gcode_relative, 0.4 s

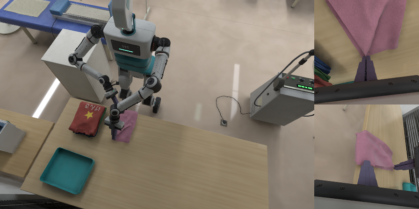R 438 5 800, 53 59 -61, 75 1 66, 0. L 670 53 811, 47 0 -88, 10 99 5, 2. Base. Camera 960 430 2100, -44 -10 -89, -27 96 2

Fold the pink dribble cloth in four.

T2 G91 G1 X9.5 Y-0.2 Z-0.5 A0.0 B0.0 C0.0 S0.0
